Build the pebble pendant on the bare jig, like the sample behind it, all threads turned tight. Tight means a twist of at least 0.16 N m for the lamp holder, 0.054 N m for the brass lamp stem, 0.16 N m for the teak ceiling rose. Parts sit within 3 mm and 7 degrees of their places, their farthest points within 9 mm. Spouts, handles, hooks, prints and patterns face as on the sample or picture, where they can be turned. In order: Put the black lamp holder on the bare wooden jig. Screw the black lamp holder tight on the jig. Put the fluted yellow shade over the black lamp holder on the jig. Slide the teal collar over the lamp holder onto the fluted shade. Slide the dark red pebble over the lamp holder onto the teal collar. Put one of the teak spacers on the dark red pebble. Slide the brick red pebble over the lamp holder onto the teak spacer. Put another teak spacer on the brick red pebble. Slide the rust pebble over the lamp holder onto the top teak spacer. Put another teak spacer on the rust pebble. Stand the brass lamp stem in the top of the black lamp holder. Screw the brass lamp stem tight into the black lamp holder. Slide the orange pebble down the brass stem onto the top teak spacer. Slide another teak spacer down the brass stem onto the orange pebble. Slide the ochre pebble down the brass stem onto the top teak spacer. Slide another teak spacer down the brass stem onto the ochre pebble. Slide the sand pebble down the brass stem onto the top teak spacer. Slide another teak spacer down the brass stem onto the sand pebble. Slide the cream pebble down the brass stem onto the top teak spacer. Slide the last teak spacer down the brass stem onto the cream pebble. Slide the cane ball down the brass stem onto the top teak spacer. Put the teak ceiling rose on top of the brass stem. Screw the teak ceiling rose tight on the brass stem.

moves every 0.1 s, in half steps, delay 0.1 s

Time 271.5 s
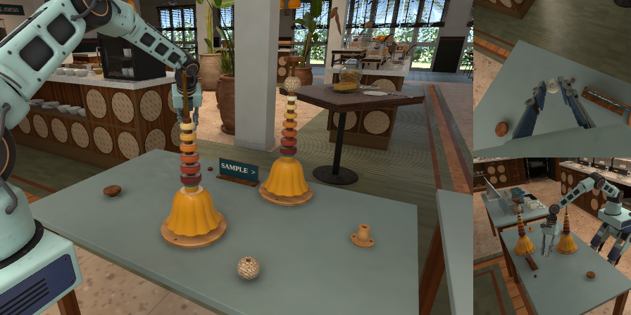C522 R455578522487584553597500524032e425486413

R512394428498470502500
R514396424498470500500
R517398418498470500500
R517404416498470500500
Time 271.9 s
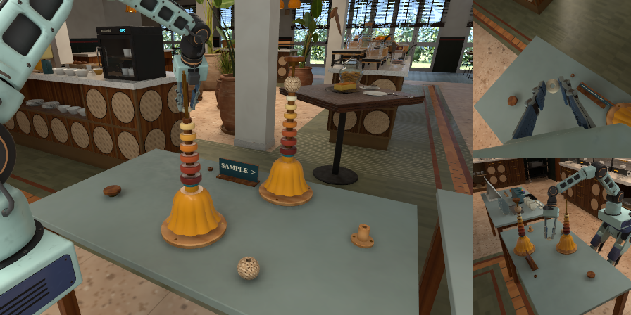C522 R457555506476584548590500544032e428474401

R518408413500468502500
R520410409500468500500
R521412405498468500500
R521418401498470500500
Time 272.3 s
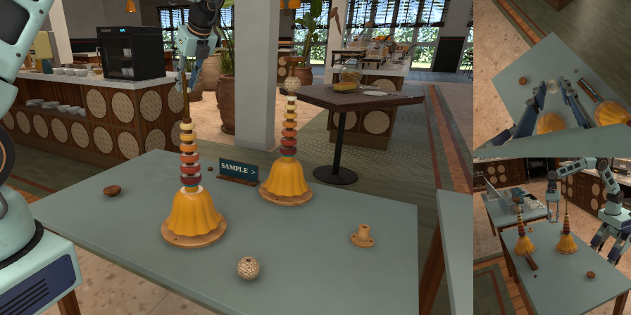C522 R461536487466584542578500563032e431465389

R521424397498470502500
R522430393498472502500e505480459
R522436391498476500500
R519448387498482500500
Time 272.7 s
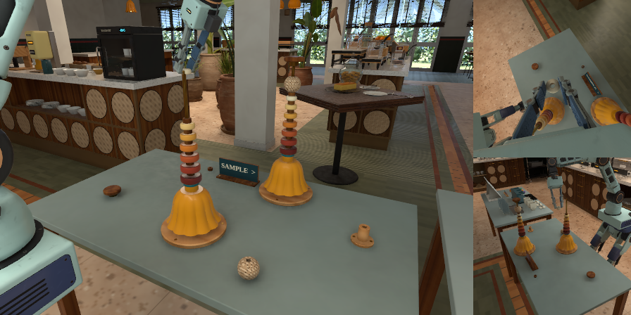C522 R466520465458584535564500577032e432460379

R521458381498488500500
R518474389
R514488406
R508500433
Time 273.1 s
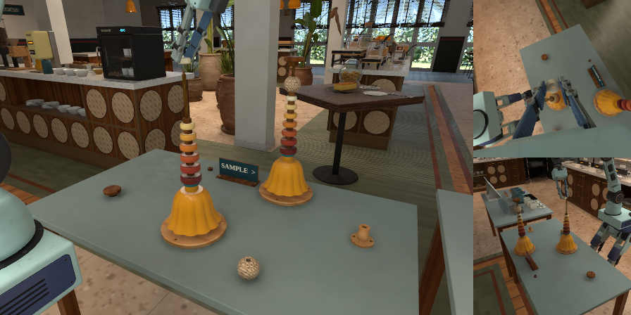C522 R469514441456584533560500580032e429454366

R506506461
R502506482
hold
hold
